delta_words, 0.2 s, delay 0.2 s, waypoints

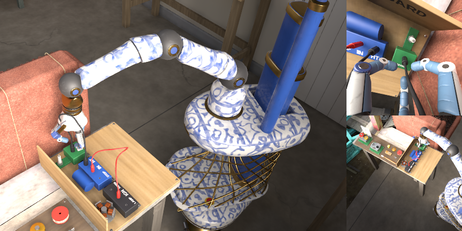R -235 982 839, -5 100 -3, -60 -1 80, 33, tips 0 -24 133, 21 12 133, -21 13 133. Camera 1787, 8 70 71, 99 -11 0

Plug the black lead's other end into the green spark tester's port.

R right 37 up 7 away 38 tipaway 0 close 1t500499500i501500500m500500500
